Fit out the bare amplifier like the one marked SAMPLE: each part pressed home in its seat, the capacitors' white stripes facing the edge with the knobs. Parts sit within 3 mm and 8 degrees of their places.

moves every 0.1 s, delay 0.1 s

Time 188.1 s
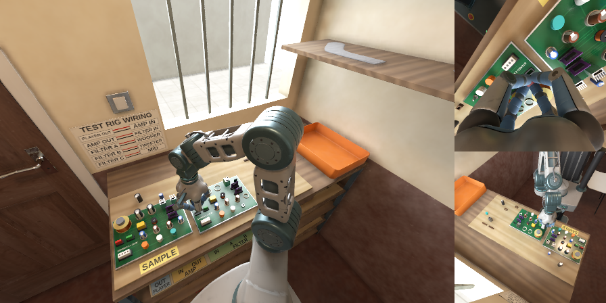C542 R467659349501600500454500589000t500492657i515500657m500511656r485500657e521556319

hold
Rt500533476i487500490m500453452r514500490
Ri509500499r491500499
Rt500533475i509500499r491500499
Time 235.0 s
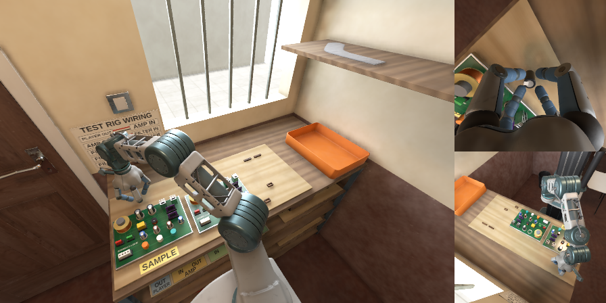C542 R401668368500600500579500562032t500476657i527500657m500527657r475500657e462580336

Rt500505500i496500500m500496500r505500500
Rt500505500i496500500m500496500r505500500
Rt500505500i496500500m500496500r505500500
Rt500500499i496500500m500501500r501500500
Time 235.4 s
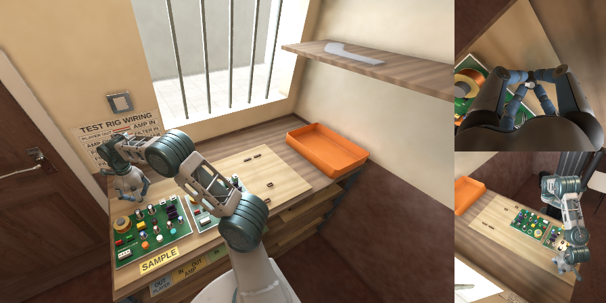C542 R401669368500600500579500562023t500481658i523500657m500523657r479500658e462580336

R500499500i496500501m500501500
R500497500t500510495i488500494m500486494r514500493
R500488500t500519491i477500486m500473486r527500484
R500477500t500519491i476500485m500473486r528500484
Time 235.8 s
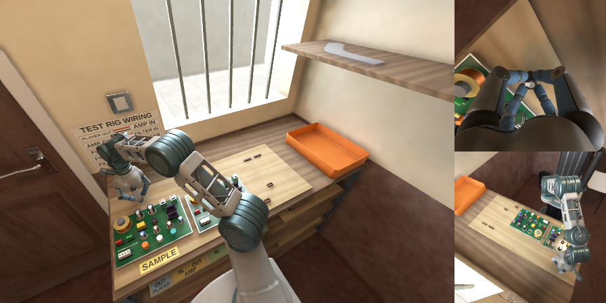C542 R401668368500600500579500562021t500482657i520500658m500522657r480500658e462580336

R502464500500499500500
R508457501500498499500t500517491m500475486
R524466503500493499500t500518491i476500485m500473485r528500483
R542483505499488500500t500520489i472500482m500470482r531500480e538483501
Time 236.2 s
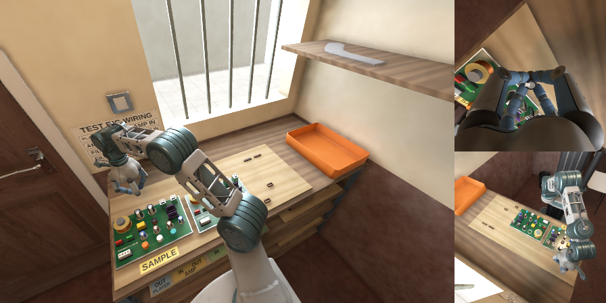C542 R403655368500600501578500563018t500484657i519500657m500521657r481500657e466575335

R558494507499484500500t500522487i469500479m500467479r534500477e550482501
R567498508500482500500t500523486i468500478m500465477r536500475e555481499
R569500507500481499500
R570501508499481499500
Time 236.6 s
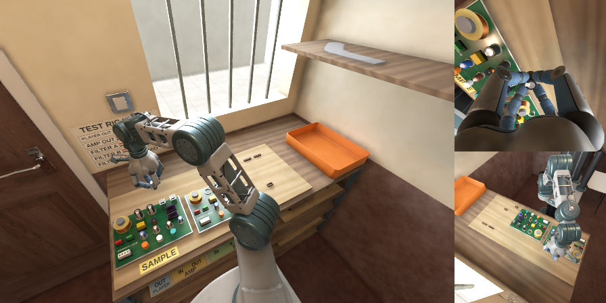C542 R428650371499600501560500580018t500484657i519500657m500521657r482500657e491565333

R570502508499481499500
R569503508500481500500
R568504508500481500500
R564506507499482499500
